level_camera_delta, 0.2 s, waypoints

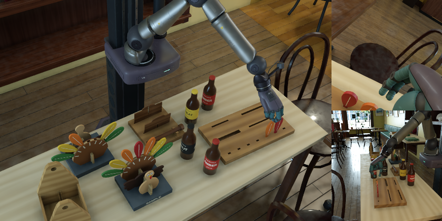R 507 1237 1157, 14 99 9, 50 1 -87, 20, tips 15 29 125, 24 65 126, 6 64 125, -10 40 66, -21 39 59. Base. Camera 1401, 4 73 68, 100 -5 0

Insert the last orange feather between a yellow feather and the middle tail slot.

R509519502499500499501t500499499i500500500m500500500r500500500l500500499 B500500500
